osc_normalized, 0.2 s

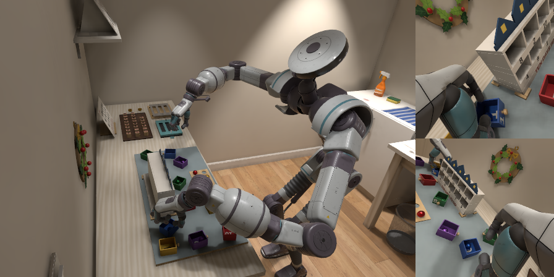R 659 -330 152, 12 7 -99, 85 50 14, 18, tips 24 32 133, 25 85 135, 9 55 92. L 832 226 49, 2 -1 -100, -87 49 -3, 18, tips 24 -31 133, 26 -84 135, 9 -54 90. Base. Camera 972 1013 909, -29 -81 -51, -95 31 5

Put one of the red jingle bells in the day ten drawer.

[0.000, 0.000, 0.000, 0.000, 0.000, 0.000, 0.70, 0.000, 0.000, 0.000, 0.000, 0.000, 0.000, 0.000, 0.000, 0.000, 0.000, 0.000, 0.000, 0.000, 0.000, 0.000, 0.71, 0.000, 0.000, 0.000, 0.000, 0.000, 0.000, 0.000, 0.000, 0.000, 0.000, 0.000, 0.000]
